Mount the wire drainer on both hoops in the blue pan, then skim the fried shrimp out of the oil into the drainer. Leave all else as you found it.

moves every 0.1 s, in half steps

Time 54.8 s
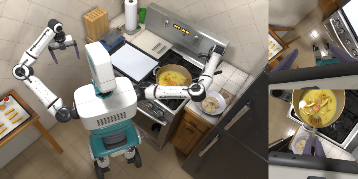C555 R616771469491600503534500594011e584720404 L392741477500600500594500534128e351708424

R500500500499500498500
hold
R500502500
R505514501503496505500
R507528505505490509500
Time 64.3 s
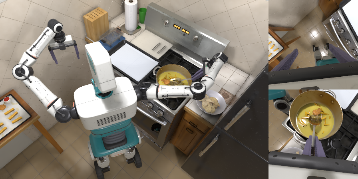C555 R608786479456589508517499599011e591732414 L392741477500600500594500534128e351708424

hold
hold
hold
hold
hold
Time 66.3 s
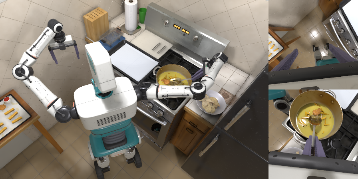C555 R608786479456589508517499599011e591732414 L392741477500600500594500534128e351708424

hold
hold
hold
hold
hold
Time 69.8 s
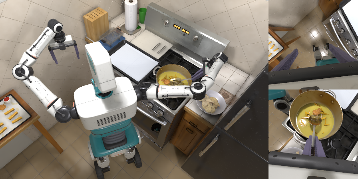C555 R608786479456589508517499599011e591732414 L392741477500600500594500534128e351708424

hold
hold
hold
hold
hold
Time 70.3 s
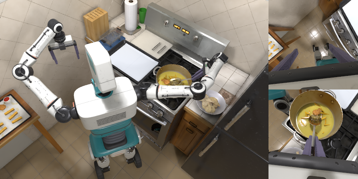C555 R608786479456589508517499599011e591732414 L392741477500600500594500534128e351708424

hold
hold
hold
hold
hold
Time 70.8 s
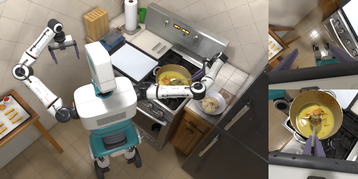C555 R608786479456589508517499599011e591732414 L392741477500600500594500534128e351708424

hold
hold
hold
hold
hold
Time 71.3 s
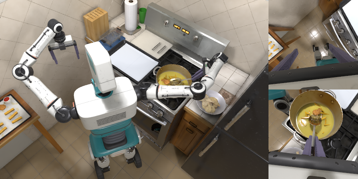C555 R608786479456589508517499599011e591732414 L392741477500600500594500534128e351708424

hold
hold
hold
hold
hold
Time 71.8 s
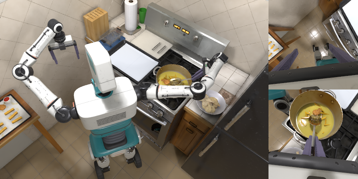C555 R608786479456589508517499599011e591732414 L392741477500600500594500534128e351708424

hold
hold
hold
R486488480497512495500
R472478463493524488500
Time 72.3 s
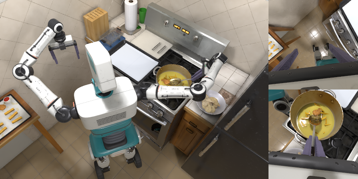C555 R607786477458590509520500598011e590731411 L392741477500600500594500534128e351708424

R465474456493530483500
R462476459492530486500
R461482472489528490500
R458488483491524492500
R461494493493518495500
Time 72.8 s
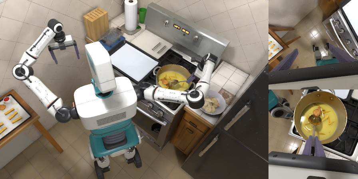C555 R597781468473596510546503589011e581722394 L392741477500600500594500534128e351708424

R469498499496514500500e494500490
R485502502e502510496
R497502502
hold
hold
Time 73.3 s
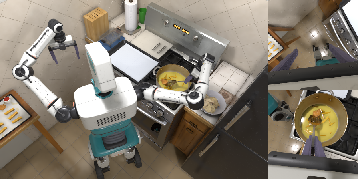C555 R592781468474596510551505586011e580722393 L392741477500600500594500534128e351708424

hold
R500502500
R497514499504502507500
R497528499508504514500
R497532502510502517500
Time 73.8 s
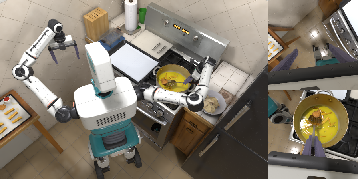C555 R592785468467593514552505585011e581725391 L392741477500600500594500534128e351708424

R496530505510500517500
R498518504506500510500
hold
hold
hold
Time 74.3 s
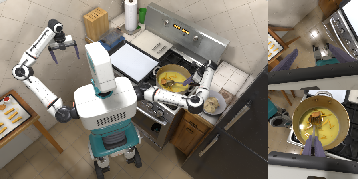C555 R591788469461591517552506585011e582729391 L392741477500600500594500534128e351708424

hold
hold
hold
hold
hold
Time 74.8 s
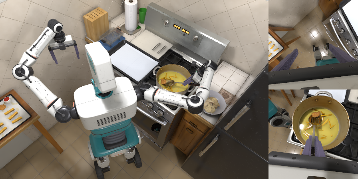C555 R592788468461591517552506585011e582729391 L392741477500600500594500534128e351708424

hold
R496514498507498505500
R494526497514494508500
R491522501516492507500
R490512503511492503500
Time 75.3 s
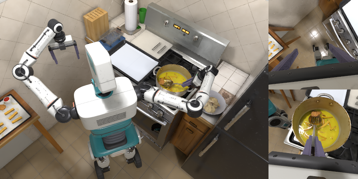C555 R590792468456587524548500588011e582734388 L392741477500600500594500534128e351708424

R492504502504496500500
R497500502
hold
hold
hold
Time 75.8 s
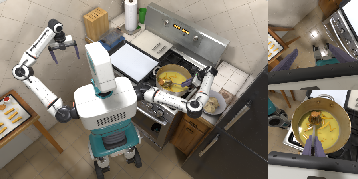C555 R589792469456587524547499588011e582735387 L392741477500600500594500534128e351708424

R497500502
R491500505501498502500
R496500505505496504500
R499498503504496507500
R502494503505496509500
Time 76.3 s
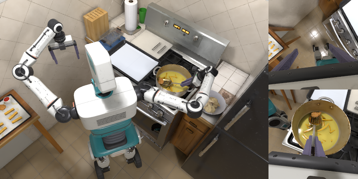C555 R589792470452584525545499589011e583737388 L392741477500600500594500534128e351708424

R502494503506496510500
R503492505508496514500
R505490509509494516500
R508488509507492517500
R507490508507494517500
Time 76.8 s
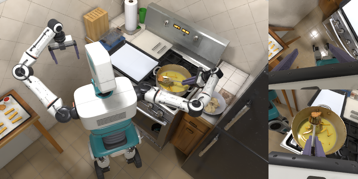C555 R590790471441576528540498592011e586741392 L392741477500600500594500534128e351708424

R503494505
hold
R500498500500500500500
hold
hold
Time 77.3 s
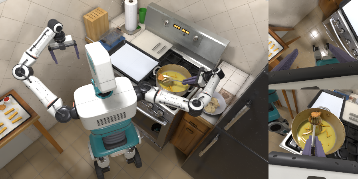C555 R590789472437573528539498592011e587742393 L392741477500600500594500534128e351708424

hold
R500492496503502510500
R499484491508506521500
R498476489510508524500
R492470493509508523500
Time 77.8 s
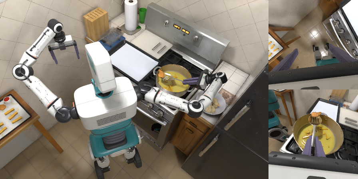C555 R590786471430563534543499590011e586745392 L392741477500600500594500534128e351708424

R479466508507508519500
R465466527506508515500
R451478554505506509500
R439490575502506503500
R434496585501506502500
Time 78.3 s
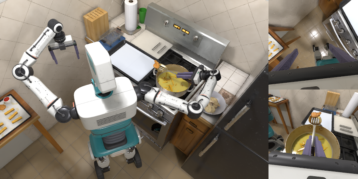C555 R577780483426553542549500587011e586747392 L392741477500600500594500534128e351708424

R432496586501506502500
R430496587501508502500
R432498586503508501500
R432498586503506501500
R432498586501506502500
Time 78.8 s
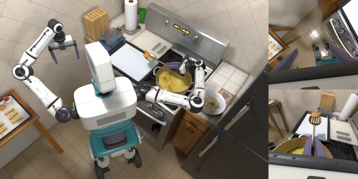C555 R558779506428552546554500584011e590746400 L392741477500600500594500534128e351708424

R432498586500508500500
R430500587502508499500e515500558
R430502587503506501500
R430502587503506501500
R431506584500506500500
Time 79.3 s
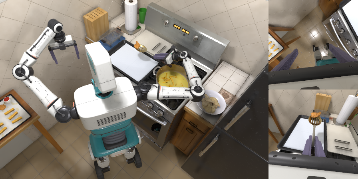C555 R539780529431552550559500581011e593744419 L392741477500600500594500534128e351708424

R430508582500506500500
R428510583502506499500
R427510582502506499500
R427510582502506499500
R427512582502506499500
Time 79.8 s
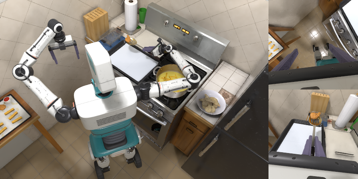C555 R518782551434553553562500578011e592746443 L392741477500600500594500534128e351708424

R428512583502508499500
R428510583
R428510583500506500500
R428512583500508500500e452526588
R430512578501508497500
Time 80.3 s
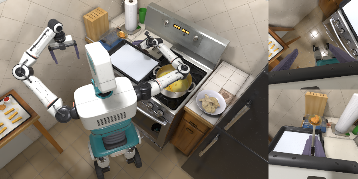C555 R498786573437553556567501575011e581755468 L392741477500600500594500534128e351708424

R434512569500506496500
R443520557497506495500
R450522545495506491500
R453522539492504491500
R455520533493504492500
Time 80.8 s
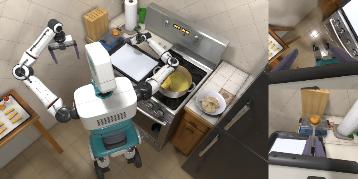C555 R483791586442560555569501572011e565757485 L392741477500600500594500534128e351708424

R471514522497504495500
hold
hold
hold
R493500511503496482500
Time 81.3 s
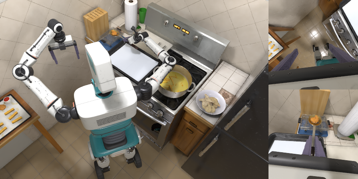C555 R480792587444562556571500571011e561758489 L392741477500600500594500534128e351708424

R488498523507494461500
R485492530511494455500
R488490528511494455500
R491488524512492456500
R490486522511490459500
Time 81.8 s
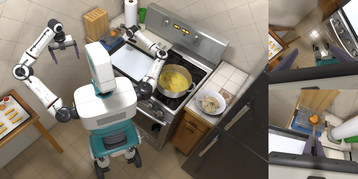C555 R477790595470575559557464574011e546751497 L392741477500600500594500534128e351708424

R491484517510488462500
R493480511508488463500
R494476510509488464500
R493476511509486464500
R494480510510486466500
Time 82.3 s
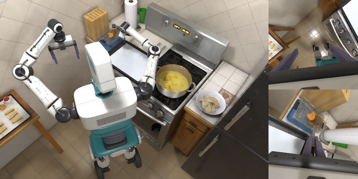C555 R475786598487577563534444576011e534744501 L392741477500600500594500534128e351708424

R496484509512486470500
R500490507514484473500
R501492506516482477500
R501492506516482477500
R501494506516482477500
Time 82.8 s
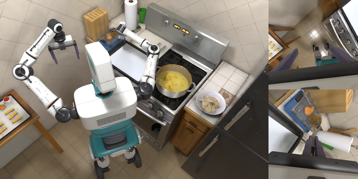C555 R475782600496568573503427568011e533743501 L392741477500600500594500534128e351708424

R500494504517482478500
R502494503516484479500
R501496502511490487500
hold
hold
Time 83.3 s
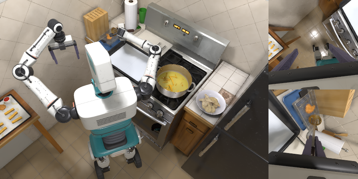C555 R475781601497561579488421560011e536743500 L392741477500600500594500534128e351708424

hold
R512484493495510524500e521490492
R528470484490520547500
R546468471488520551500
R558480457487516545500
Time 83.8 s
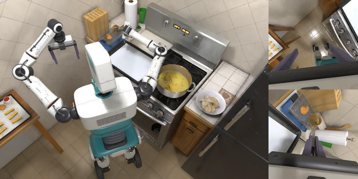C555 R480777598489564576515425565011e545742497 L392741477500600500594500534128e351708424

R574492441487510538500
R589500427488506530500
R596502419486504527500
R598504418486502527500
R596504419486502527500
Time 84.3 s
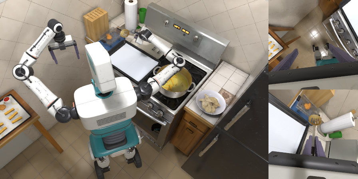C555 R507776576472567569542444572011e573747479 L392741477500600500594500534128e351708424

R596504419486502527500
R595502417486502527500
R596504419484502528500
R596502419484502528500
R596502419486502527500
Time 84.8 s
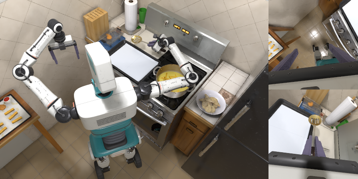C555 R531777557458566562555464576011e590750449 L392741477500600500594500534128e351708424

R596502419486504527500e522518399 Le500498500
R598502418487504529500e512526410
R596500419486502527500
R596500419486502524500
R595498417489502520500
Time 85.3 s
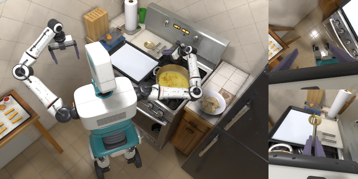C555 R560776533442561555564491577011e594755425 L392741477500600500594500534128e351708424

R596496414490504515500e496516445
R594494411492504509500e494512450
R591492410491504505500e493508456
R590490408493504500500
R589488406494506497500
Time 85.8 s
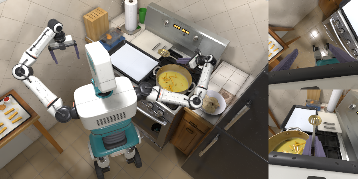C555 R585774509441561554567500574011e592758411 L392741477500600500594500534128e351708424

R589488406495506496500
R588486409494508494500
R589478414488514491500
R589470418480520486500e497458483
R589462427473528481500
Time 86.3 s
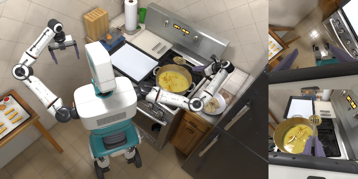C555 R610768486454571554577501564011e590751403 L392741477500600500594500534128e351708424

R589456434469536479500
R588464444471544482500
R585480455478548485500
R584504470489552490500
R583526479500556493500
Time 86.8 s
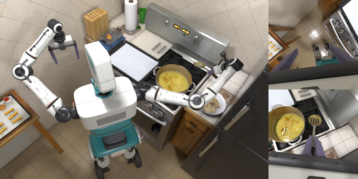C555 R633763474488585551597499524011e588737399 L392741477500600500594500534128e351708424

R582546487510560497500
R580556495515560498500
R580560507515558498500
R579560516517554497500
R578562531516550495500e501544497
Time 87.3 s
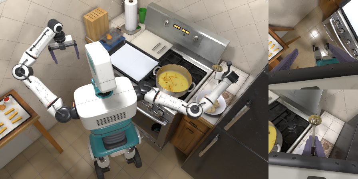C555 R655779475520577561596499471011e585747390 L392741477500600500594500534128e351708424

R577562545517546493500
R577562564516540491500
R576564574515536489500
R575564581515534489500
R573564582515534489500e524524574
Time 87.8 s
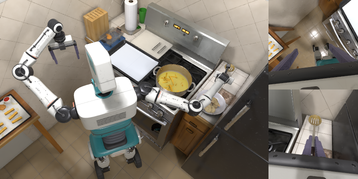C555 R674795492545567559581499441011e589755400 L392741477500600500594500534128e351708424

R569564578515532489500
R559564570512528488500
R543564549507520492500
R524564530504512495500
R512564512
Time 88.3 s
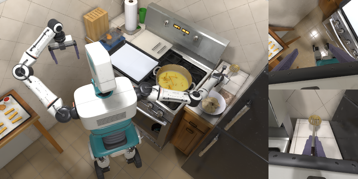C555 R687813507562557554566500425011e593760419 L392741477500600500594500534128e351708424

R504560502500502500500
R500536500
R498512501
hold
hold
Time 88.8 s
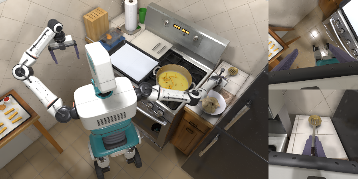C555 R688821508562557553565500424011e593762422 L392741477500600500594500534128e351708424

R500508500
R500516500
R500518500e498514504
R500516500
R500510500
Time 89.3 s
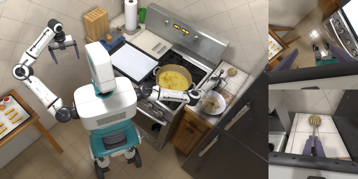C555 R688825508562557553565500424011e593764423 L392741477500600500594500534128e351708424

hold
hold
R500500500500500500539
hold
hold
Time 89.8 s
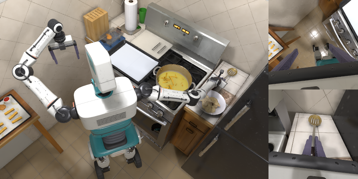C555 R688825508562557553565500424011e593765423 L392741477500600500594500534128e351708424

hold
hold
hold
hold
hold
